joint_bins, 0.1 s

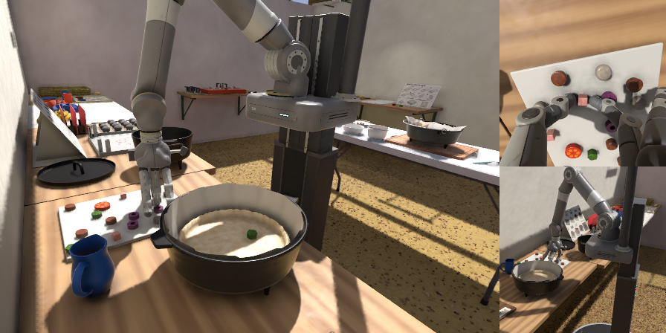R joints 23 45 3 122 -9 15 -88, 463 -144 37, 0 2 -100, 37 93 2, 24, tips 0 -25 176, 30 123 158, 0 22 178, -30 125 157. Torso joints 836. Base. Camera 810 601 439, -66 -66 -35, -72 70 5

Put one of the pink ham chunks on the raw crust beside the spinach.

128 128 128 128 128 128 128 27 128 130 128 128 128 128 128 126 128 128 128 128 128 128 128 128
